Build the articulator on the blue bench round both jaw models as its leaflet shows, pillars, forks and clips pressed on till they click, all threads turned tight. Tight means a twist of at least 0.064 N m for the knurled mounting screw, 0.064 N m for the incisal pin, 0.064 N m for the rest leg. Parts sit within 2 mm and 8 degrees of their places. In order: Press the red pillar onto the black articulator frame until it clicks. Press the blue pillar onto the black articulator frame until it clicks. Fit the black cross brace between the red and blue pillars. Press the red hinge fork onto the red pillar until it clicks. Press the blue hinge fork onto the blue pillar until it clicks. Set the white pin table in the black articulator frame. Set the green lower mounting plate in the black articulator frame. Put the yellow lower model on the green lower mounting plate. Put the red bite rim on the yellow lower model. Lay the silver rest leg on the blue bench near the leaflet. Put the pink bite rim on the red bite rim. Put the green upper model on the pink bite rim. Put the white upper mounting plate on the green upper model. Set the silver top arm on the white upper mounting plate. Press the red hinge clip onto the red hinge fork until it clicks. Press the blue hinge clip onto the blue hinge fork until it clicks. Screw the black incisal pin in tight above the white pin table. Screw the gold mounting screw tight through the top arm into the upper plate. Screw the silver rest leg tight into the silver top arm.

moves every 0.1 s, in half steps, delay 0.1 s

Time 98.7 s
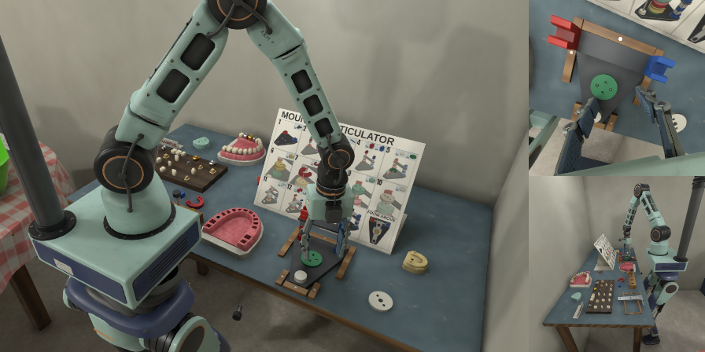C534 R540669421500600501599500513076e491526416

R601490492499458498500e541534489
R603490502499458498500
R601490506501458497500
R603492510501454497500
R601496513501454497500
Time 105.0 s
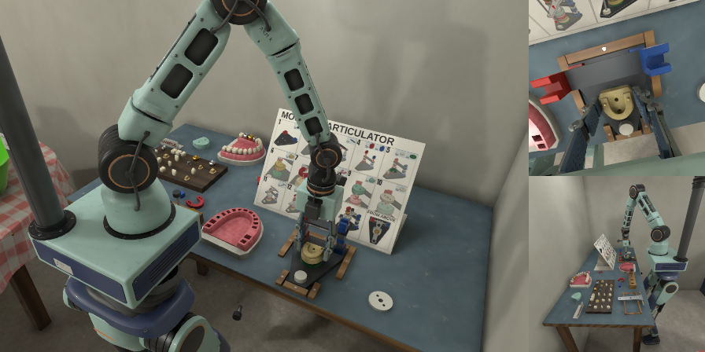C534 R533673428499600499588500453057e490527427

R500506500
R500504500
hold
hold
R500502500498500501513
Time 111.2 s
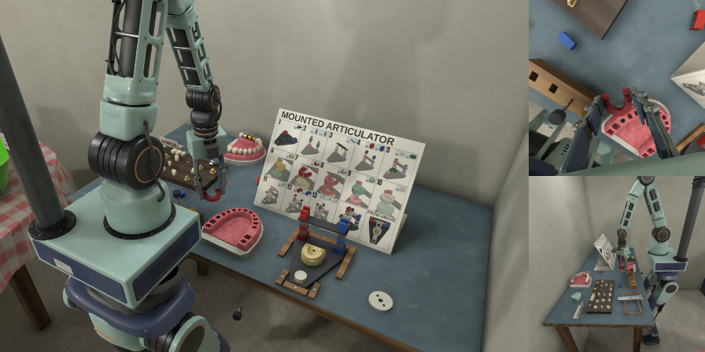C534 R466662473500600499593500537050e451513439

R580492433497532499500
R579496432499532498500
R578498433501532497500
R579500432501534497500
R580504433501532497500
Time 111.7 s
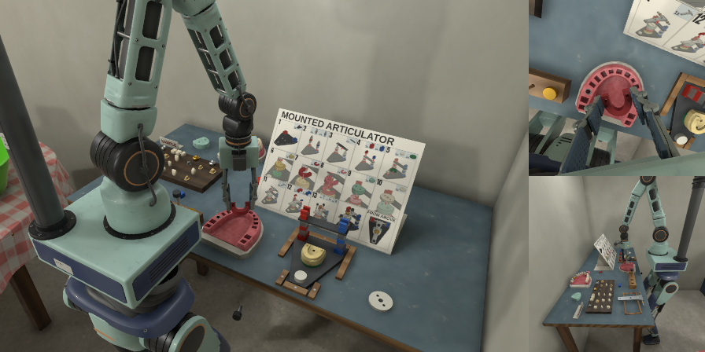C534 R488660455499600499600501506050e457512430

R583506434501532497500
R584506438501532497500
R587510443501530497500
R589512449501528497500
R589512454499528498500e554526504
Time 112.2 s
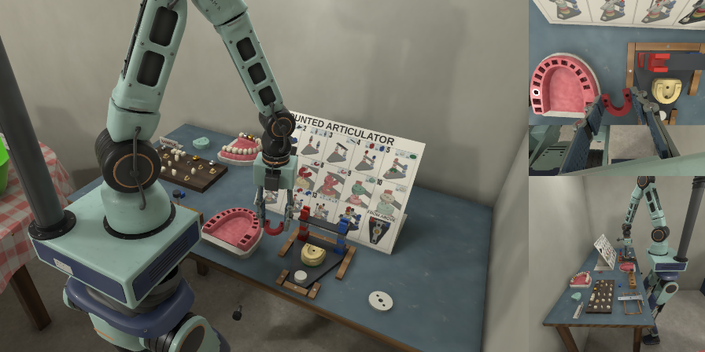C534 R511661438500600500597500475050e469515425

R586512459500528500500e552528506
R571512466500522500500e546526500
R552510474500516500500
R528504488
R508502497499502498500
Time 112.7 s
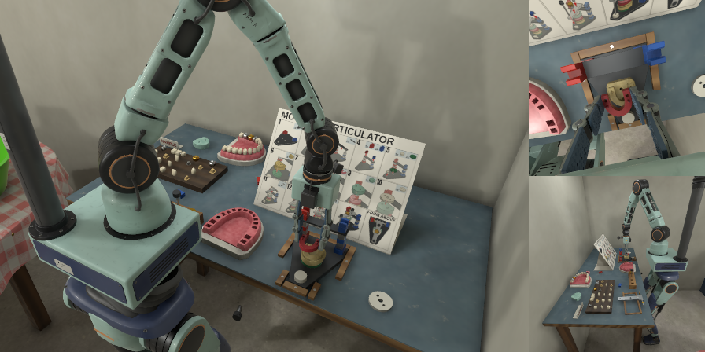C534 R532665428499600501589501454050e483522425

R500500500
hold
hold
hold
hold
R501506502
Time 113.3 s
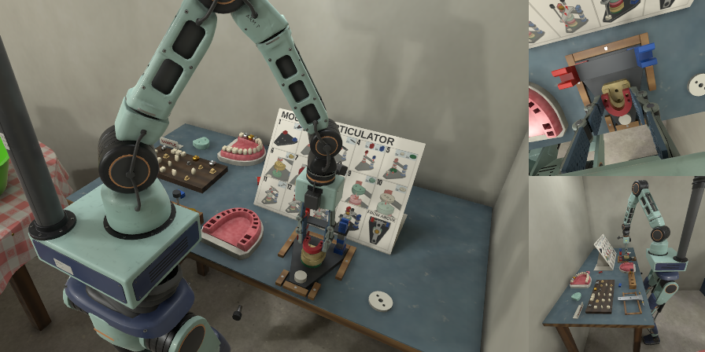C534 R533665427500600500588500453050e483522425

R502512503500502500500
R502512503
R501508502500500500500
R500506500
R500508500
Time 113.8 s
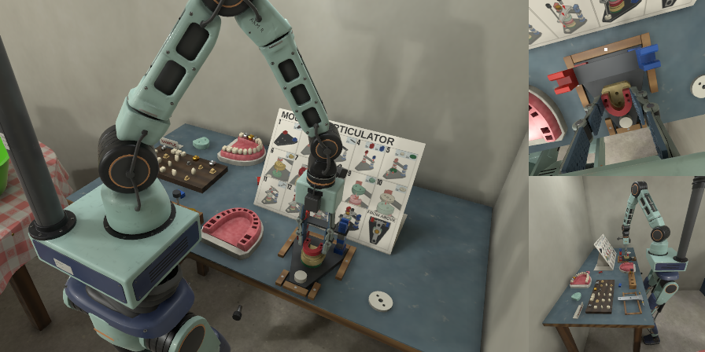C534 R533667428500600500588500453050e485523426

R500508500
R500508500
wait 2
R501502497
R501500497
hold
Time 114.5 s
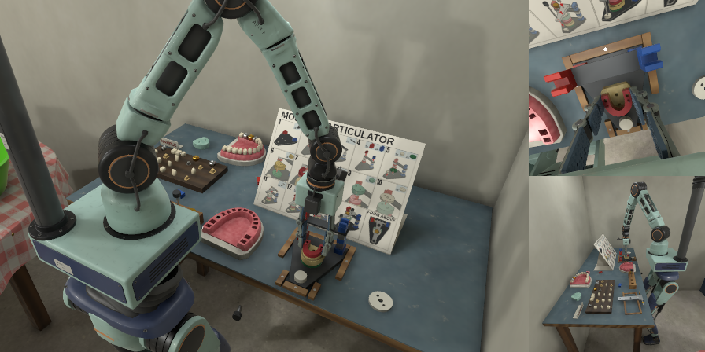C534 R533669428500600501588500453050e486524426

R499500498500500500512
hold
hold
hold
hold
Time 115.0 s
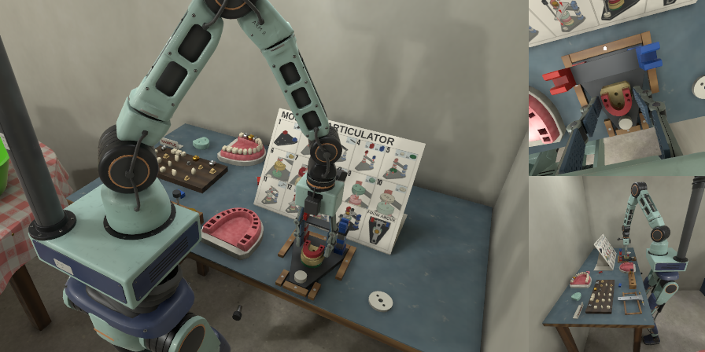C534 R533669427500600501588500453062e486524426

hold
R500476500
R501456497
R499460484
R498476465500496500508
R496486437498494501500
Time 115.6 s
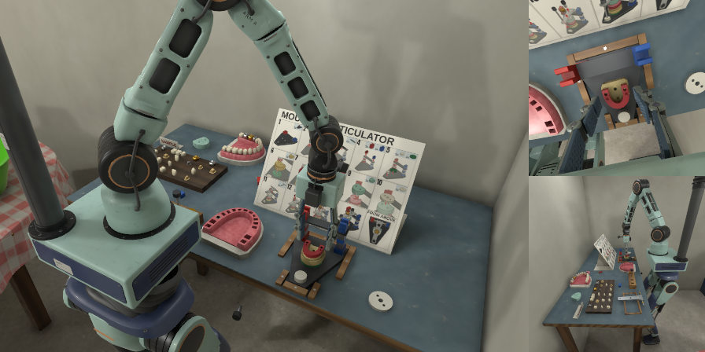C534 R533663427500600501588500453062e481521424

R493492415498494501500
R494494402500492500500
R495496400500492500500
R495496397500492500500
R495496400498492501500
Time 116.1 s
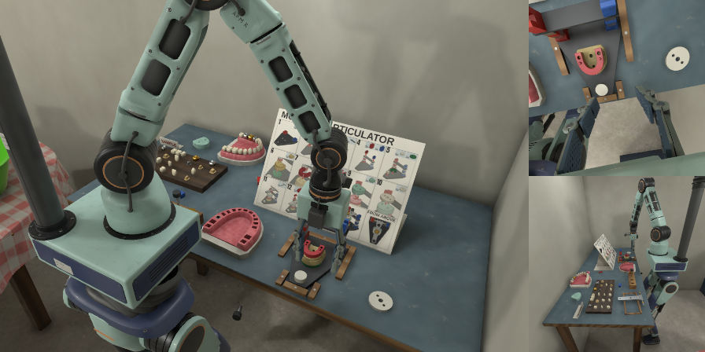C534 R532659403500600501591500459070e480519413

R495496400498492501500
R495498407500492500500
R495498426500494500500
R497498446497496499500
R499498474497498499500
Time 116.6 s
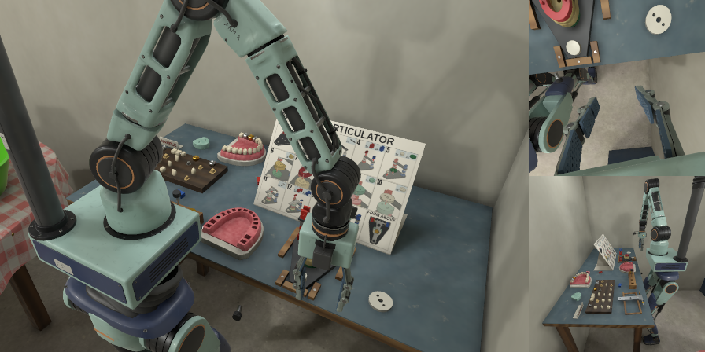C534 R531658378500600502594501466070e481520401

R500500493
hold
hold
hold
B499500500
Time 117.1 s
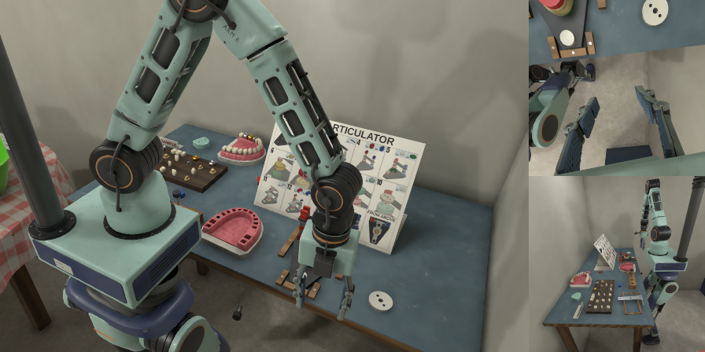C534 R530658374500600500594500467070e481520399

B498500500
B496499500
B494498500
B492497500
B491497500
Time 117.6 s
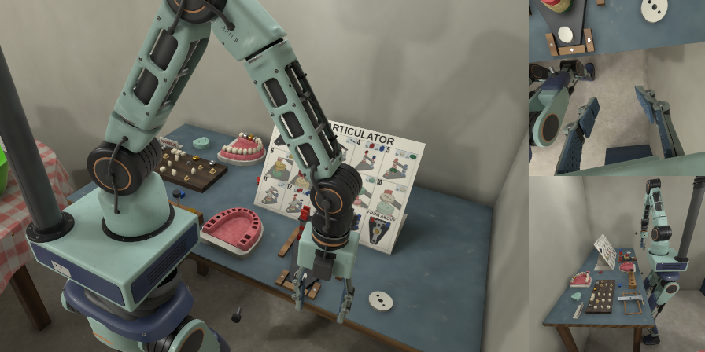C534 R530658373500600500594500466070e481520398

B490497500
B489497500
B488497500
B487496499
B486496499
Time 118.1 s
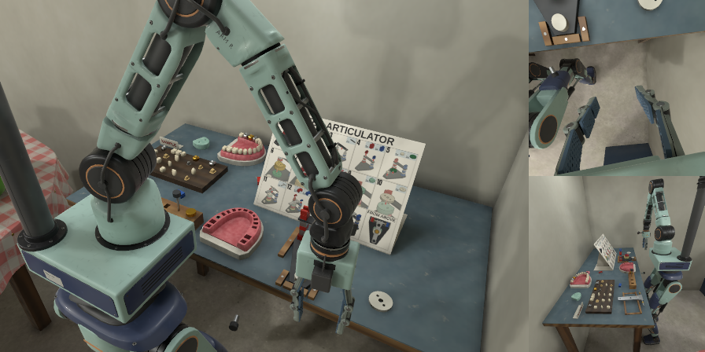C534 R529658366500600500594500466070e479520392

B485495500
B485495500
R500500500 B484495500
B485496500
B485496500
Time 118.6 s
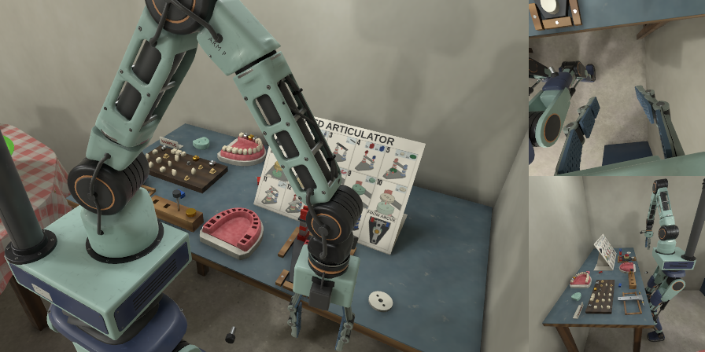C534 R527658357500600500594500466070e478520383

B485496500
B485495500
B486496499
B488496499
B489497500
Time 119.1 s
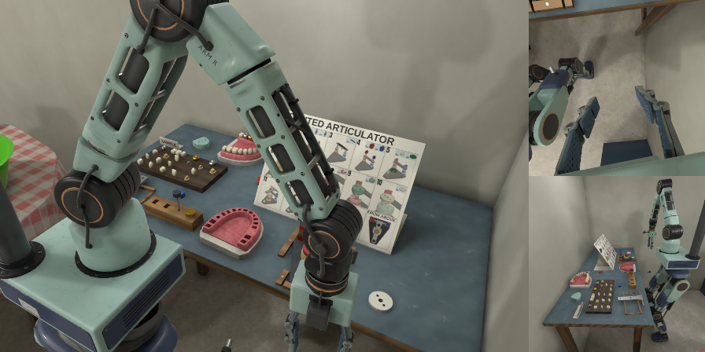C534 R525658349500600500594500466070e476520375

B489497500
B490497500
B492497500
B494498500
B496499500
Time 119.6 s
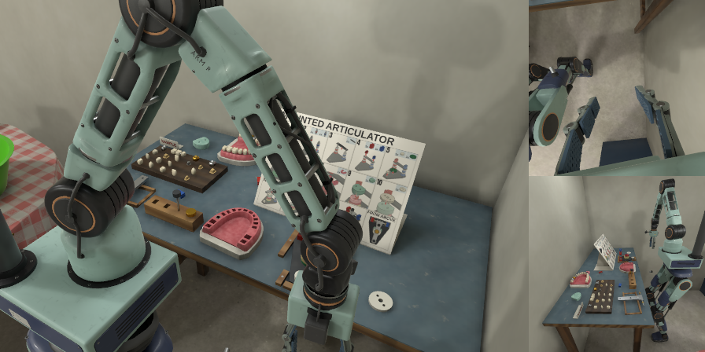C534 R524658343500600500594500466070e475520369

B497499500
hold
hold
hold
R491512511492516503484
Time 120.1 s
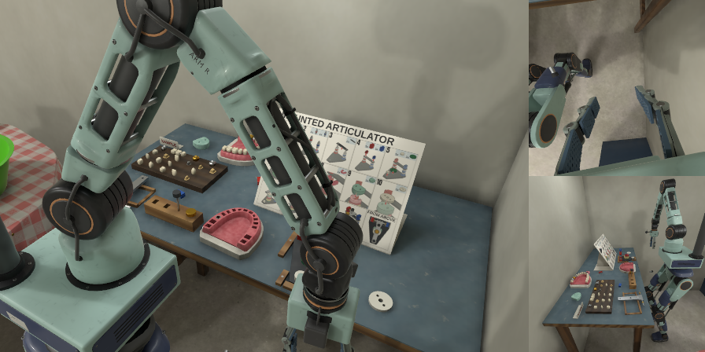C534 R524658342500600500594500466070e475520368

R481524522483532507500
R473536535476544514500
R468542541472554519500
R466544543473560521500
R463544545475562524500
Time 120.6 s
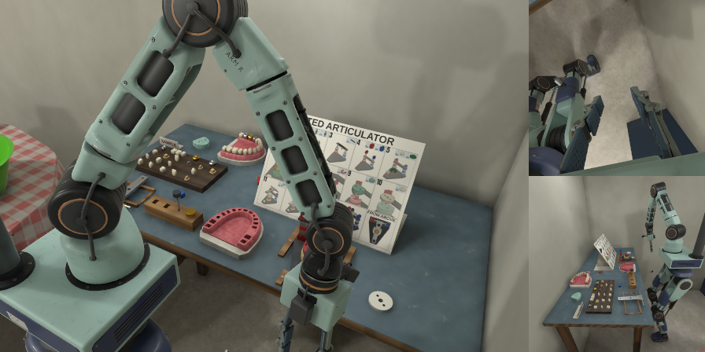C534 R517667350485598484575501434054e483525383

R463546545479560529500
R464546547483560531500
R462546548487562533500
R461546546489560534500
R461546546494560533500
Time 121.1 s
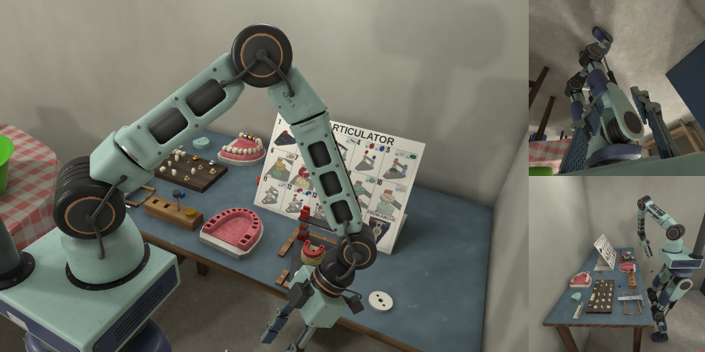C534 R508678362451586485531501405054e500545400

R462548548499560534500
R464550539503548532500
R461554532505536528500
R464556522503522522500
R467554513504510517500
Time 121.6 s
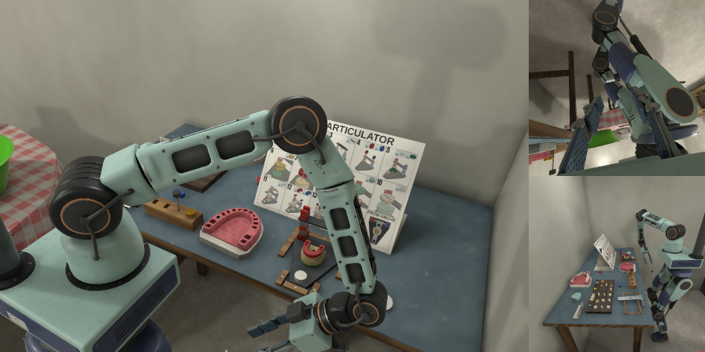C534 R496693374424564515481500402054e514571394

R471548508505504514500
R475542505503500512500
R485524503502500506500
hold
hold
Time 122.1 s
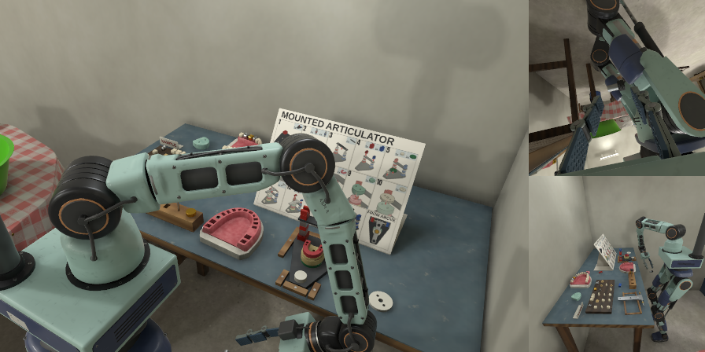C534 R490704376418554518478500402054e518587390

R485510503500500500494
R470520506e499510513
R468520507
R475518505
R481514504
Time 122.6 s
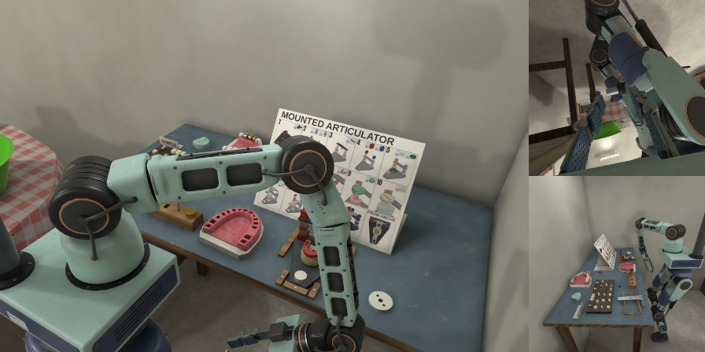C534 R484707377418554518478500402048e518589392

R486510505
R492506503
R497504499
R500502500
R500500500500500500482
